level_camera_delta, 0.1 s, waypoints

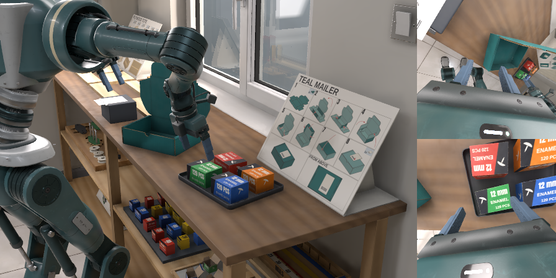R -36 573 1399, 24 95 19, 63 -1 -78, 101. L -340 494 1836, 43 86 -26, 73 -50 -46, 58. Base. Camera 669, 0 36 93, 100 1 0

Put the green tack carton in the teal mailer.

R502500482500501500500 L500499500499501500500 B500500500
